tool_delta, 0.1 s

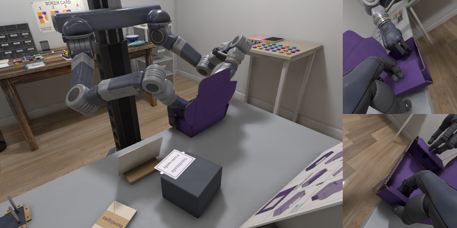R 4 449 704, -3 100 -6, 74 6 67, 5, tips 16 35 123, 23 55 123, 6 55 120, -10 43 54, -22 42 51. L 167 393 830, -15 97 -17, 65 23 72, 47, tips 15 -16 125, 24 -78 125, 6 -78 125, -10 -41 66, -21 -40 59. Base. Camera 473, -2 50 87, 100 5 0

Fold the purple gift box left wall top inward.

R501499510499503501495t504533483i498489495m499496498r500500502l501500500 L497511500495500499499t500500500i500501500m500500500r500500500l500500500 B500500500
